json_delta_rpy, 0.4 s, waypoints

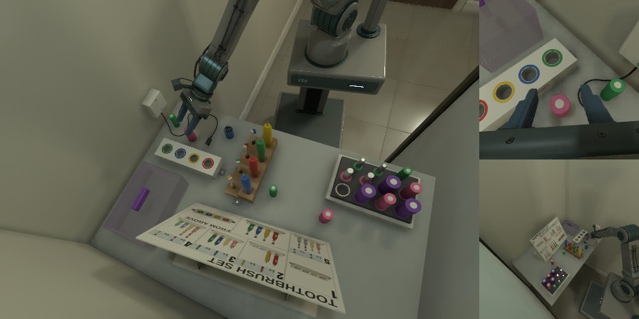R 505 -425 92, 50 -48 -72, -69 -72 -1, 56. Camera 889 -54 775, -39 -20 -90, -24 96 -11

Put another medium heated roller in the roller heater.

{"arm": {"position": {"x": 0.1, "y": 1.2, "z": -44.6}}}
